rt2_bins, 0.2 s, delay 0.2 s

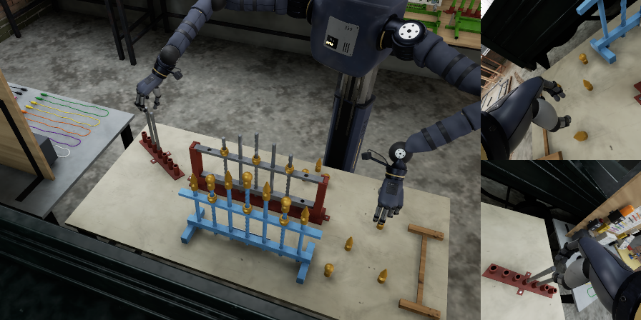R 669 -468 274, 8 -3 -100, 97 -24 8, 25, tips 15 27 124, 24 67 125, 6 67 125, -10 41 66, -22 39 60. L 420 419 143, 0 0 -100, -91 -42 0, 40, tips 15 -19 124, 24 -74 125, 6 -74 126, -10 -40 66, -21 -39 59. Base. Camera 1343 652 1252, -51 -48 -71, -68 73 -1

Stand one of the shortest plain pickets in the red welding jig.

0 128 128 114 128 128 128 188 128 128 128 128 128 128 128 128 128 128 128 128 128 128 128 128 128 128 128 128 128 148 128 128 128 128 128 128 128 128 128 128 128 128 128 128 128 128 128 128
